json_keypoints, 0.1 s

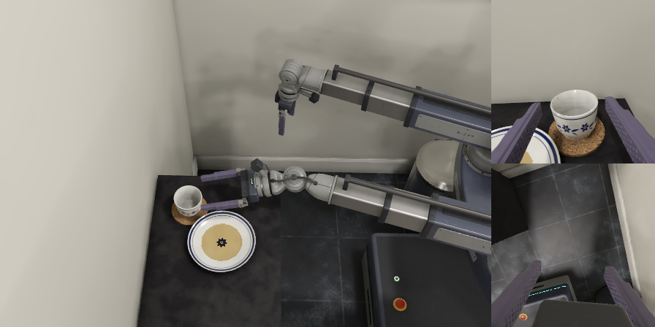R 629 -384 748, 1 0 -100, -37 -93 0, 80. L 858 16 945, 98 9 -17, 9 -100 0, 80. Camera 722 825 2270, 2 -56 -83, -100 -3 -1
{"right": {"points": [628.7, -383.8, 868.3, 648.2, -337.7, 748.3, 610.7, -430.4, 748.3]}, "left": {"points": [739.9, 6.1, 965.9, 861.9, -33.5, 944.7, 853.3, 66.1, 945.2]}}

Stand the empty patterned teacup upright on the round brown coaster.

{"right": {"points": [628.6, -383.6, 868.4, 648.1, -337.5, 748.4, 610.6, -430.2, 748.4]}, "left": {"points": [721.2, 4.7, 983.4, 845.0, -34.7, 980.0, 836.4, 65.0, 980.4]}}
